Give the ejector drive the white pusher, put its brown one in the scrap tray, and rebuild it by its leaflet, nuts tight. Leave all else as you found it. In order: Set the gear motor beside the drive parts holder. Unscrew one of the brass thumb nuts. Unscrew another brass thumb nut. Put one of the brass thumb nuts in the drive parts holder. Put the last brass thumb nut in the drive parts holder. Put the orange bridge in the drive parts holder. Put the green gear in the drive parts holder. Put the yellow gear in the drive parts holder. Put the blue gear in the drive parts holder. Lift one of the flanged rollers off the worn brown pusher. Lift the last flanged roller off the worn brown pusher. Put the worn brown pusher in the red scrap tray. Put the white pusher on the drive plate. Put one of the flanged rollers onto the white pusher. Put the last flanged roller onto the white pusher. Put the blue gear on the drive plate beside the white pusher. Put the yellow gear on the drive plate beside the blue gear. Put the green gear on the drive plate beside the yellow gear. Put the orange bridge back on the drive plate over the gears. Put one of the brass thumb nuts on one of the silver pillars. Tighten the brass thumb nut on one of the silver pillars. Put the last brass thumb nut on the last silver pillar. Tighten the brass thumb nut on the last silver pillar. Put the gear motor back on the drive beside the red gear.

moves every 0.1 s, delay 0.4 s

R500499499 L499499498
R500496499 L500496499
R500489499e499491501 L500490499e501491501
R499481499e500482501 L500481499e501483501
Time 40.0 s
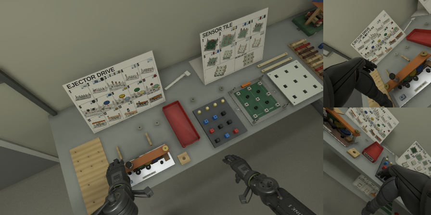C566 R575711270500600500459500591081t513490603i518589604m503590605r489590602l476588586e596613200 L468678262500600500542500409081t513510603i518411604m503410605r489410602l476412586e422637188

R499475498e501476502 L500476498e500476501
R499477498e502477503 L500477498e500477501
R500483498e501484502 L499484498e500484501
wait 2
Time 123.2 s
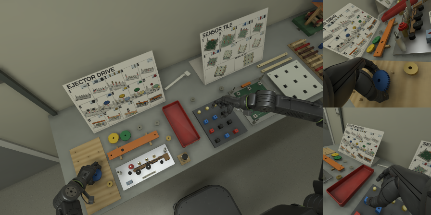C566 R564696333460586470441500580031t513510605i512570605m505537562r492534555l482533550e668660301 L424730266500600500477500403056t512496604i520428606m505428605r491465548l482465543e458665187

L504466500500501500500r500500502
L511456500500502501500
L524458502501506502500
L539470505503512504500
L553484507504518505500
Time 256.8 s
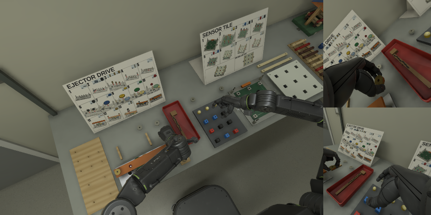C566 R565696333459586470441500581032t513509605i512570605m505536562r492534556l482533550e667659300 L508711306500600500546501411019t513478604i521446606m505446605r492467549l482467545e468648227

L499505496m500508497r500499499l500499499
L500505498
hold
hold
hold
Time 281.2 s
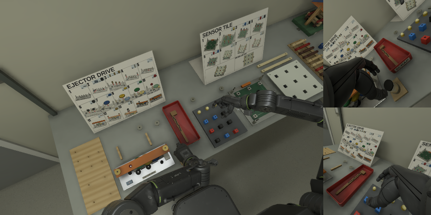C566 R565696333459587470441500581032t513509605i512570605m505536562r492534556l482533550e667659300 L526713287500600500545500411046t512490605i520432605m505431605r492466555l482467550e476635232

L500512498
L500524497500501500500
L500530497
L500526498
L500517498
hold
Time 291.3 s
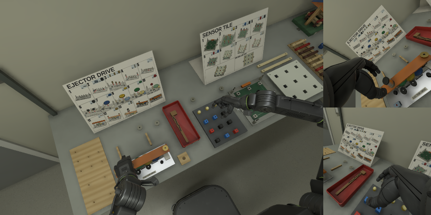C566 R564696332460587471441500581032t513509605i512570605m505536562r492534556l482533550e667659300 L471688269500600500545500410039t513487604i520435605m506435605r492466555l482467550e458653176

hold
hold
hold
hold
hold
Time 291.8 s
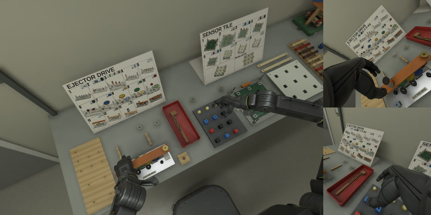C566 R564696332460587471441500581032t513509605i512570605m505536562r492534556l482533550e667659300 L471688269500600500545500410039t513487604i520435605m506435605r492466555l482467550e458653176

done
